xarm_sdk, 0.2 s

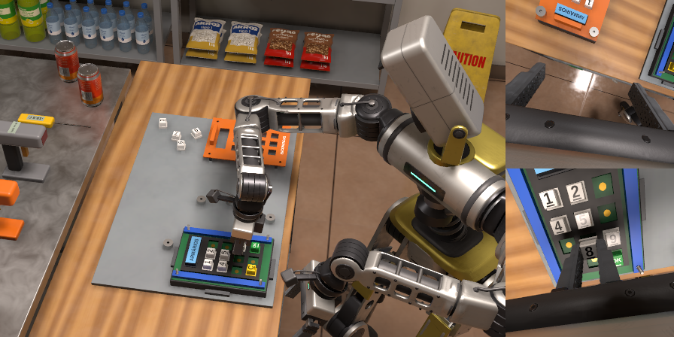R 439 -238 88, 9 -9 -99, -72 -69 0, 19. L 540 65 234, 33 -27 -90, -64 -77 0, 110. Base. Camera 1146 654 1472, -45 -55 -70, -79 61 3
right.set_servo_cartesian([439.1, -237.9, 87.9, 179.9, -7.2, -46.0])
right.set_gripper_position(147)
left.set_servo_cartesian([540.0, 64.7, 233.8, 180.0, -25.5, -39.5])
left.set_gripper_position(850)
base.move(0.0, 0.0, 0.0)

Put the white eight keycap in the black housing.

right.set_servo_cartesian([439.0, -234.3, 78.9, 180.1, -7.0, -45.5])
right.set_gripper_position(0)
left.set_servo_cartesian([539.8, 64.4, 234.0, 180.0, -25.5, -39.5])
base.move(-0.3, 0.0, 0.0)
